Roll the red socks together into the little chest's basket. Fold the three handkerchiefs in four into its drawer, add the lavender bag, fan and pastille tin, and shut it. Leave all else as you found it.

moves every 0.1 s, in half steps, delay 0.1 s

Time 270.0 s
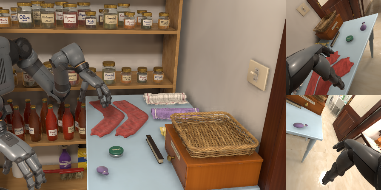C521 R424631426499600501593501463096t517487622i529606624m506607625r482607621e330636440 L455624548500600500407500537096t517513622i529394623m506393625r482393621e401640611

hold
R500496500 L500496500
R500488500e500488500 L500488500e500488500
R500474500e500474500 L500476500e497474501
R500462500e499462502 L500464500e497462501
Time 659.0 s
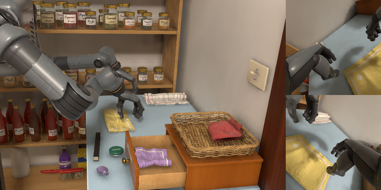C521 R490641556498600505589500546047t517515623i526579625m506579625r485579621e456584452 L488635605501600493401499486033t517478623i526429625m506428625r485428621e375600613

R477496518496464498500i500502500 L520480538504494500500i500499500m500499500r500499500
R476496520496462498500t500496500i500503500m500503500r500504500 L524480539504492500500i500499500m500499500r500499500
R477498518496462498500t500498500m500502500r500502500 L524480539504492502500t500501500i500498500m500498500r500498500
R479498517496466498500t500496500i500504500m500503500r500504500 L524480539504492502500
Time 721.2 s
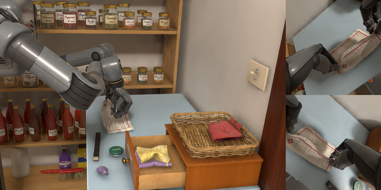C521 R478637548458591497587541525000t517538624i524552625m506549625r487548621e462576453 L468637594460591487409459490000t516462625i524450625m506450626r487453621e378602610

R530524507494500519500 L529524504500500520500
R526524505495500517500 L526526505499500517500
R523522503496500514500 L523524503498500514500
R514516502497500507500 L514518502498500510500
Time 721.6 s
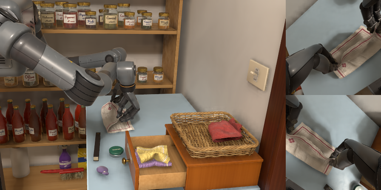C521 R484642549445583493580555524000t517538624i524552625m506549625r487548621e463576459 L474642595447583485417445491000t516462625i524450625m506450626r487453621e391602610

R507510499498500504500 L506510501
hold
R500500500 L500500500
hold
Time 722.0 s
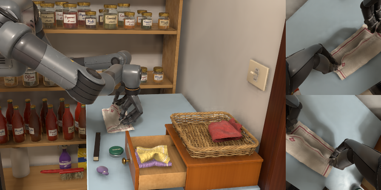C521 R486644549441581492578559523000t517538624i524552625m506549625r487548621e463576462 L476644596443581484420441492000t516462624i524450625m506450626r487453621e395601610

hold
hold
hold
R503504499 L504504500501500503500
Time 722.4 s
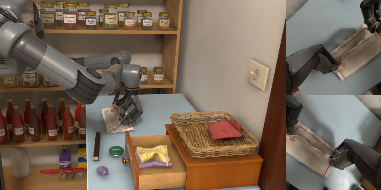C521 R486644550442581492578558523000t517538624i524552625m506549625r487548621e463576462 L476644596443581484419442492000t516462624i524450625m506450626r487453621e395601610

R506510501499500502500 L508508501
R512516503 L514514502
R514516502 L516516503
R514516502499500502500 L518518504499500502500
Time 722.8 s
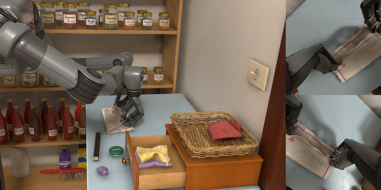C521 R487646550441580492577559523000t517538624i524552625m506549625r487548621e463576464 L478647596442580485420440491000t516462624i524450625m506450626r487453621e397601609

R514516502 L516516503
R512514503499502502500 L516514503499500502500
R510512502i499490497 L514512502
R510506502501500498500t501510497i499494498m500498499r500502500 L510508502501500498500t501489496i500505498m500503498r500497500
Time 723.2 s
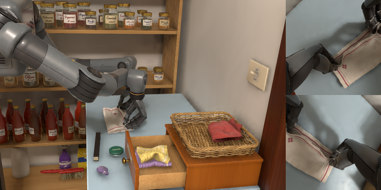C521 R490650550439579491576561522000t517538624i524552625m506549625r487548621e463576467 L482650597441579484421439492000t516462624i524450625m506450626r487453621e401600609

R508502501503500493500t500505499i500499499m500502499r500504500 L506502501501500492500t501493498i500501499m500500498r500496500
R504500500505500483500t500498500i501507500m500509500r499507500 L504498500503500484500t501502499i501492500m500492499r499495498
R501500498507500475500t500501499i500503499m500505499r500505500 L502498501502500475500t501497499i500497500m500497499r500496500
R498498499509500469500t500495500i501507499m500510500r499508500 L498498499504500467500t501503499i501491499m500492500r499492500
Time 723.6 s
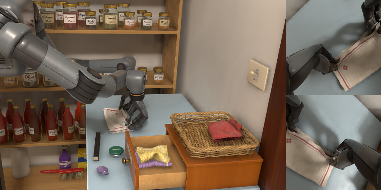C521 R492651551447584494581553524000t517538624i524555625m506554625r487553621e463577466 L484651597447584485416446491000t516462624i524447625m506447624r487449620e400600609

R498498499511500465500t500498500i500502500m500503500r500504500e493506462 L497498501504500462500t500501500i500496499m500498500r500495501
R497498501511500465500t500494500i501506500m500506500r499507500 L497498501503500464500t500507500i501493500m500493500r499492500
R497500501509498469500t500497500i500502500m500502500r500503500 L498500499504500467500t500503500i500498500m500498500r500497500
R498502499507500475500t500495500i500504500m500504500r500505500 L500500500503500473500t500506500i500495500m500495500r499494500
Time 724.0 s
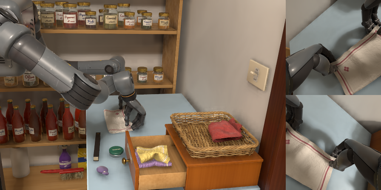C521 R493650551469595500592530527009t517534624i525559624m506560624r486560621e461578458 L484651597471595488405470490008t517465624i525441624m506441624r486441621e387603609

R500500500505500478500t500498500m500502500r500502500 L500500500502500477500t500503500i500498500m500498500r500497500
R503502499506500481500t500496500i500504500m500504500r500504500 L503500499503498479500t500505500i500495500m500495500r500495500
R503502499505500483500t500498500m500502500r500502500 L503502499501498483500t500503500i500498500m500497500r500498500
R500502500505500485500t500496500i500504500m500504500r500504500 L503502499500500485500t500504500i500496500m500496500r500496500
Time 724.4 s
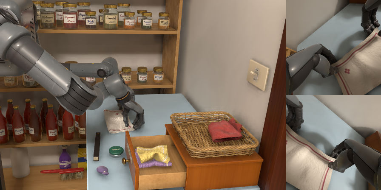C521 R494651551485599505595513528017t517530624i525563624m506564624r486564621e458581454 L485651597488599490401487489017t517470623i525437624m506437624r486436621e378604607

R499502502504500486500i500502500m500502500 L502502501502500486500
R502500501503500488500t500496500i500503500m500504500r500504500 L502502501501500487500t500504500i500496500m500496500r500496500
R502500501502500490500m500502500r500502500 L502500501500500489500
Rt500497500i500503500m500503500r500503500 L502500501501500494500t500503500i500497500m500497500r500497500
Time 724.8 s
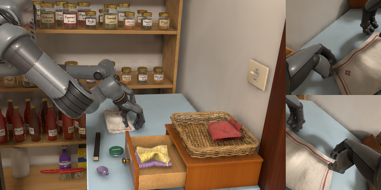C521 R494651551495600508596503528024t517527624i525567624m506567625r486568621e457583453 L486651597498600491401497490024t517474623i525433624m506433624r486432621e374604606

R500502500502500496500 L500500500502500496500
Ri500502500 L500502500501500498500
hold
hold
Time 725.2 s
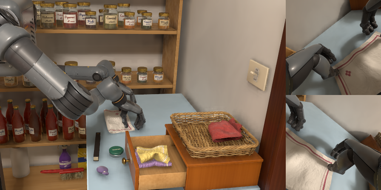C521 R494651551497600508596500528028t517525624i526569624m506569625r485570621e456584453 L486651598500600491401500490028t517476623i526431624m506431624r485430621e372605605

hold
R500494500t500498500i500501500m500501500r500501500e507492499 L500492500
R500486500t500497500i500502500m500503500r500502500 L500486500
R500478500i500502500r500503500 L500480500
R501476498t500498500i500502500 L497476501
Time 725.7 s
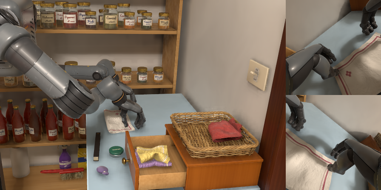C521 R494650552497600508596500528031t516523624i526570624m506570625r485571621e457583452 L486650598501600491401500490028t517476623i526431624m506431624r485430621e372604606

R500474500t500498500i500502500m500502500r500502500 L499472502
R500476500t500497500i500503500m500502500r500502500 L499472502
R500478500m500502500r500502500 L498474504
R502482501t500497500i500502500m500502500r500502500 L500476504t500502500i500498500m500498500r500498500
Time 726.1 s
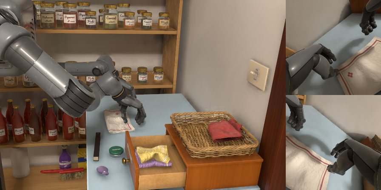C521 R494645551497600508596500528035t516521624i526573624m506573625r485573621e458581451 L486645598501600491401500490028t517476623i526431624m506431624r485430621e372604607

R498488504500496500500t500497500i500502500m500503500r500503500 L501478507
R493492506498492499500i500502500 L504476511500498500500t500503500i500498500m500497500r500498500
R488494508498484499500t500497500i500503500m500503500r500503500 L508478517t500503500i500497500m500497500r500497500
R485494513498478499500 L513478521502496501500t500503500
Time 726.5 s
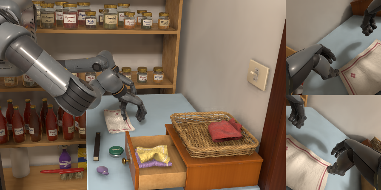C521 R494642552497600508595500531042t516517624i526576625m506576625r485576621e459580451 L486639599501600491401500489032t517477623i526429624m506429625r485428621e373603608

R482496516497474497500t501497500i500503500m500503500r500503500e513484501 L514478528504494502500t500504500i500497500m500497500r500497500
R478494521497470497500m500502500 L517480531504494500500i500498500r500498500
R475496522496466498500t500497500i500503500m500503500r500503500 L519480535503494499500t500504500i500497500m500496500r500497500
R477494523496462498500 L520478538502492501500m500498500
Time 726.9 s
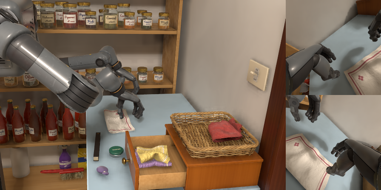C521 R490641555498600505588499548048t517515624i526579625m506579625r485579621e461577451 L490635605501600493401500485039t516481623i526426624m506425625r485425621e377602610

R475496522497462497500t500496500i500504500m500503500r500503500 L522478538504492502500t500504500i500496500m500496500r500496500
R477496523497464497500t500498500i500502500 L521480540504492502500t500502500m500498500
R478498521496466498500t500496500i500504500m500503500r500504500 L521482540504492500500t500504500i500496500m500496500r500496500
R480498520496466498500t500498500i500502500r500502500 L523482541504492500500t500502500i500498500m500498500r500498500
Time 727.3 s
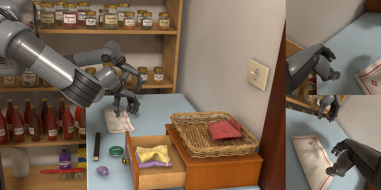C521 R485640560499600502571499570054t517511624i527582625m506582625r484582621e463574452 L494630613500600495402499480047t516485623i526422624m506421625r485421621e382601613

R481500518496468498500t500496500i500504500m500504500r500503500e515474511 L521484540504492500500t500504500i500496500m500496500r500496500
R483500514498470499500t500498500i500502500m500502500e515476511 L521486536504492502500t500502500i500498500m500498500r500498500
R485502513500472500500t500496500i500503500m500504500r500504500e512480508 L517488531504494502500t500504500i500496500m500496500r500496500
R485506513502470501500t500498500m500502500r500502500e511480509 L516490527503496499500t500502500i500498500m500498500r500498500
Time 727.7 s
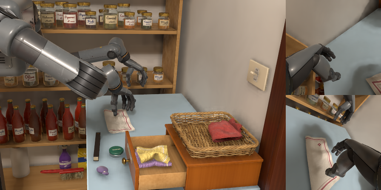C521 R481640564500600500552500586061t517508624i527586625m506586625r484585621e466569455 L499627622500600498404499474054t516488623i527418624m506418625r484418621e388599615

R486506516503468499500t500496500i500503500m500504500r500504500 L513492521503496499500t501504500i500496500m500496500r500496500
R486508516503468499500t500498500m500502500r500502500 L509494515
R485510513502468501500t500496500i500504500m500503500r500504500 L503498508m500498500r500498500
R488512512500470500500r500502500 L501498503t500501500
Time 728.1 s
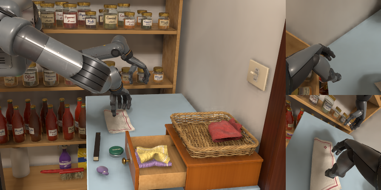C521 R478641567500600501530499595067t517505624i527588625m506589625r484589621e469565458 L502625627500600499404500471061t517492623i527415624m506414625r484414621e391598616

R491512511500474500500t500496500i500504500m500503500r500503500
R491512511500476500500i500502500
R491512509500480500500t500497500i500503500m500504500r500503500
R492512508500484500500r500503500
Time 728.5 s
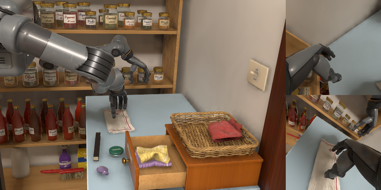C521 R475644570500600501510499600075t516501624i528592625m506592625r483592621e471559463 L502625627500600499404500471062t517493623i527414624m506414625r484414621e391598617

R496512505500490500500t500497500i500503500m500503500r500503500
R497512501
R498514499500498500500i500501500
R501516498m500501500r500501500
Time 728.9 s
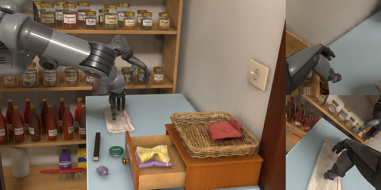C521 R474647571500600501502499600081t516498624i528595625m506595625r483595621e472558466 L502625627500600499404500471062t517493623i527414624m506414625r484414621e391598617

R500518500
R500518500
R500516500
R500514500i500501500
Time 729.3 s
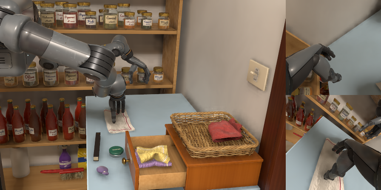C521 R474650571500600501501499600082t516497624i528595625m506596625r483596621e471560467 L502625627500600499404500471062t517493623i527414624m506414625r484414621e391598617

R500512500
R500510500
hold
Rt501500500
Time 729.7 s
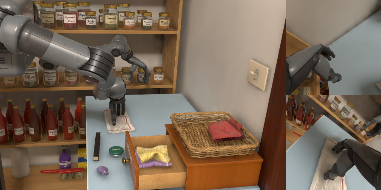C521 R474653571500600501501499600083t516497623i528596625m506596625r483596621e471561468 L502625627500600499404500471062t517493623i527414624m506414625r484414621e391598617

hold
hold
R499504497
Rm500501500
R499504497502502501500
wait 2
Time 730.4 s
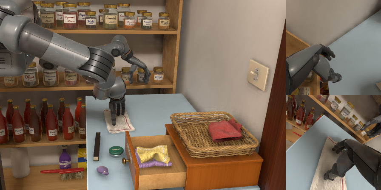C521 R474653571500600501501499600083t516497623i528596625m506597625r483596621e470562468 L502625627500600499404500471062t517493623i527414624m506414625r484414621e391598617

R498504499500504500500
R498504499500510500500t502501501
R496504500502514501500
R496504498502518501500
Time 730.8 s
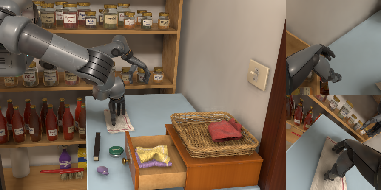C521 R474653571500600501503499600084t516496623i528596625m506597625r483596621e470564467 L502625627500600499404500471062t517493623i527414624m506414625r484414621e391598617

R496504498500520500500
R496506498500522500500
R494504499502522501500t502500500i500499500r500499500
R494504499502522501500t501504501i500497501m500498500r500495500
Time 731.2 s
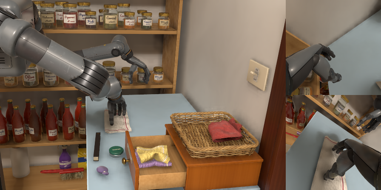C521 R474653571500600501519499598084t516496624i528596625m506597625r483596621e466571463 L502625627500600499404500471062t517493623i527414624m506414625r484414621e391598617

R494504499502522501500t501508501i500495501m500497500e482530492
R493504501502522501500t501511501i500494501
R493506501501522498500m500498500
R494506499501524498500t501506501m500498500r500498500
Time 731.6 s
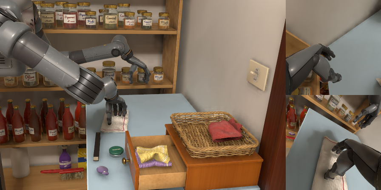C521 R473653571500600501534499594077t516500624i528592626m506595625r483591621e463577462 L502625627500600499404500471062t517493623i527414624m506414625r484414621e391598617

R494506499502526501500t502502500r500497500
R494506499502526501500t502500500i500501499
R492506499503526499500t502498500
R492506499503526499500t502498500r500499500
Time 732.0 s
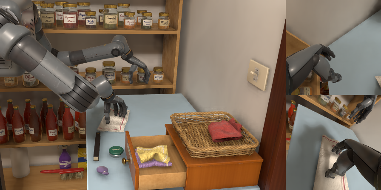C521 R472653571500600501550499587072t515503624i527590626m506593625r484589621e458583462 L502625627500600499404500471062t517493623i527414624m506414625r484414621e391598617

R492506499500526500500r500499500
R493506497500526500500i500501500
R495506498503526499500t502499500r500499500e482518505
R495504498501526498500
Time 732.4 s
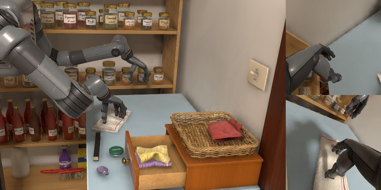C521 R470653571501600501565499576074t515501624i528591625m506593625r484588621e454588463 L502625627500600499404500471062t517493623i527414624m506414625r484414621e391598617

R494504499501524498500
R494504499503526499500t502499500
R495504498500526500500
R493506497500526500500
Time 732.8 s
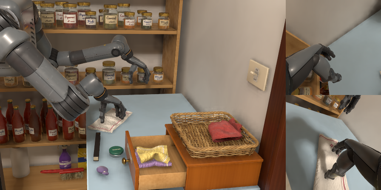C521 R470652571501600501578498563076t515500624i528591625m506593625r484587621e450591465 L502625627500600499404500471062t517493623i527414624m506414625r484414621e391598617

R495504498501526498500
R493504497501526498500
R495504498501526498500
R495504498500526500500
